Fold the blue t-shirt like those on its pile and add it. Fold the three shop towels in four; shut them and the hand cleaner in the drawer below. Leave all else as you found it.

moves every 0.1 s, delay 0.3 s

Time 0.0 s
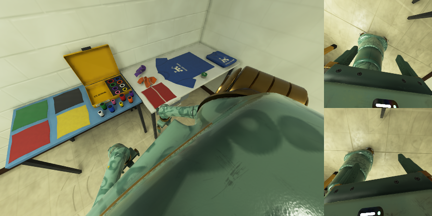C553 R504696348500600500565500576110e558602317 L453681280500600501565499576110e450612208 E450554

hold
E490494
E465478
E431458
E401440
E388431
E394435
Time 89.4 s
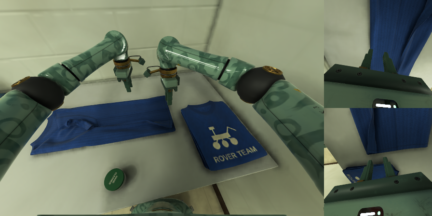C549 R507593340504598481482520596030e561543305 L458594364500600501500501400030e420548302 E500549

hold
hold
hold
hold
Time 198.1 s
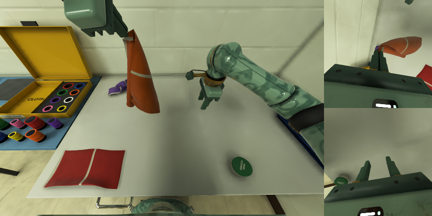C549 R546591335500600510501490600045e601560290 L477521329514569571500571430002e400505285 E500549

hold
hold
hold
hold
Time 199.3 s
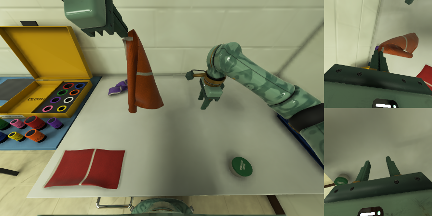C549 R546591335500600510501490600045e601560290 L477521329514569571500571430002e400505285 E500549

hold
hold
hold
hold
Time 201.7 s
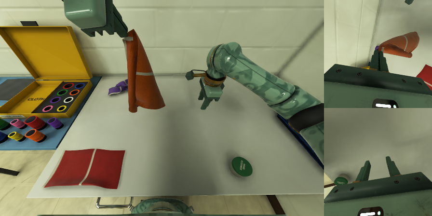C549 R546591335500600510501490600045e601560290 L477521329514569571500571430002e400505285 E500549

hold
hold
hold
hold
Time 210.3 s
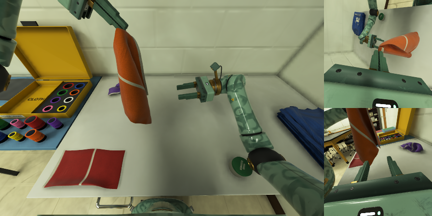C549 R517576338402518499499500600051e585597274 L477520331571569485430571499002e405530297 E500549

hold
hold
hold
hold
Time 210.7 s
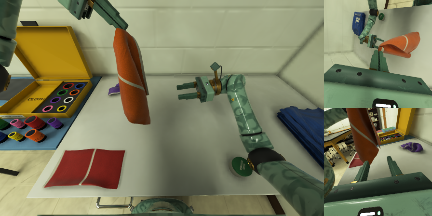C549 R517576338402518499499500600051e585597274 L477520331571569485430571499002e405530297 E500549

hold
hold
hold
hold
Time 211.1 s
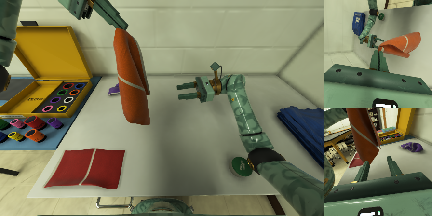C549 R517576338402518499499500600051e585597274 L477520331571569485430571499002e405530297 E500549

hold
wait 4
R494499500500500500497
R488499500
R480499500500500500495e484504503
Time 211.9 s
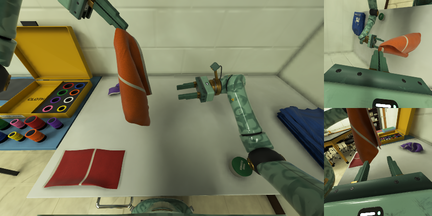C549 R517576338402518499499500600051e585597274 L477520331571569485430571499002e405530297 E500549

R475499501501500500492
R471499501
R471498501500501500496
R471498500
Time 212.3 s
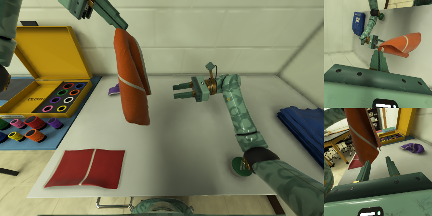C549 R509576338402517499499500600040e579598275 L477519331571569485430571499002e405530297 E500549

R473499500
R478499501
R484499501
R492499500
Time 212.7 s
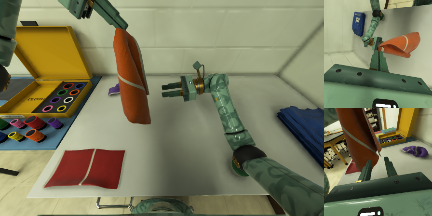C548 R497576339402517500500500600036e572598277 L477519331571569485430571499002e405530297 E500549

R497499499500500500497
hold
hold
hold
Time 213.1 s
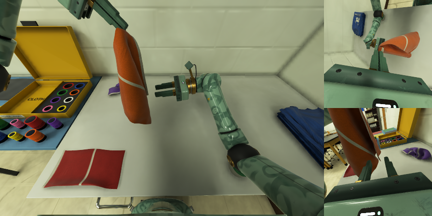C549 R493575339402517500500500600035e569598278 L477519331571569485430571499002e405530297 E500549

hold
hold
hold
hold
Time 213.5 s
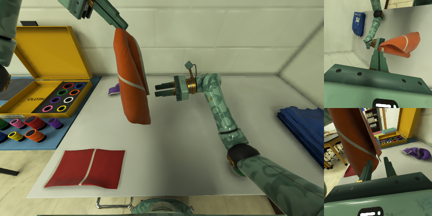C549 R493575339402517500500500600033e569598278 L477519331571569485430571499002e405530297 E500549

hold
hold
hold
hold
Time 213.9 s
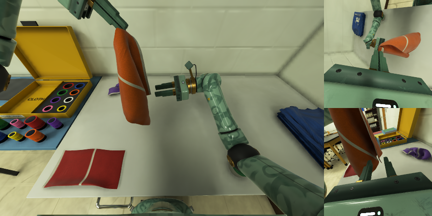C549 R493575339402517500500500600033e569598278 L477519331571569485430571499002e405530297 E500549

hold
hold
R491500500
R481501500
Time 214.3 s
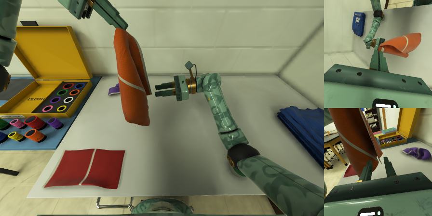C549 R493575339402517500500500600033e569598278 L477519331571569485430571499002e405530297 E500549

R476501499501500500500
R478501499e482501500
R487500499
R495500499
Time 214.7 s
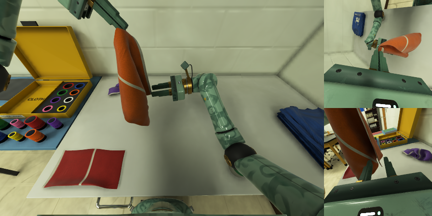C549 R487576339402517500500500600033e565598279 L477520331571569485430571499002e405530297 E500549

hold
hold
hold
hold
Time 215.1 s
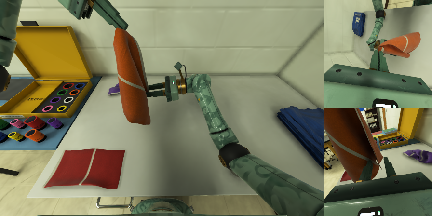C549 R483576339402517500500499600033e561598279 L477520331571569485430571499002e405530297 E500549

hold
R501499500500500500484
hold
hold
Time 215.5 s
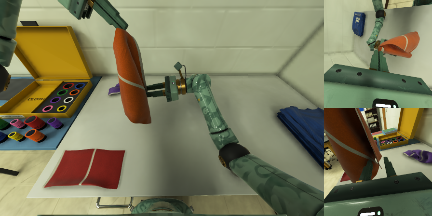C549 R483576339402517500500499600033e562598279 L477520331571569485430571499002e405530297 E500549

hold
R500500499500500500483
hold
hold
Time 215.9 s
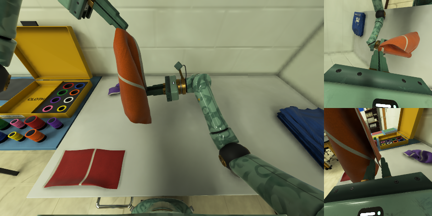C549 R484576339402517500500499600017e562598279 L477520331571569485430571499002e405530297 E500549

hold
hold
hold
hold
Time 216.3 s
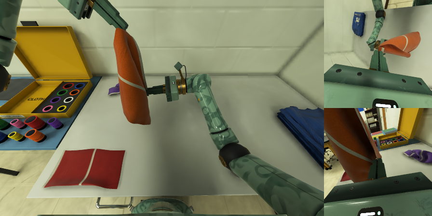C549 R484576339402517500500500600002e562598279 L477520331571569485430571499002e405530297 E500549

hold
hold
hold
hold
